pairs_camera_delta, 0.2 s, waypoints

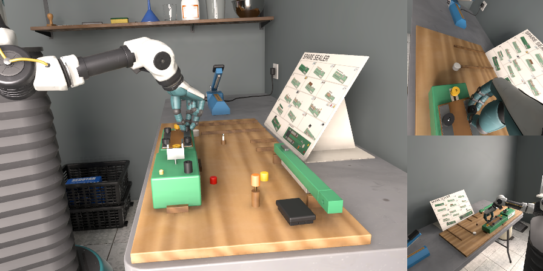R -48 -28 936, 5 96 27, 65 -24 72, 9, tips 14 33 124, 24 57 126, 5 57 124, -10 43 56, -22 42 51. Base. Camera 315, -5 -96 -27

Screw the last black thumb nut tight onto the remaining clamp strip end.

position x=+0 y=+0 z=+1 rotation rx=+0.7 ry=+22.3 rz=+5.8 grip=-9 thumb thumb_x=+4 thumb_y=+30 thumb_z=-13 index index_x=-4 index_y=-18 index_z=-8 middle middle_x=+0 middle_y=-12 middle_z=-6 ring ring_x=+0 ring_y=+0 ring_z=+0 little little_x=+1 little_y=+0 little_z=+0 | base forward=+0 left=+0 turn_left=+0.0
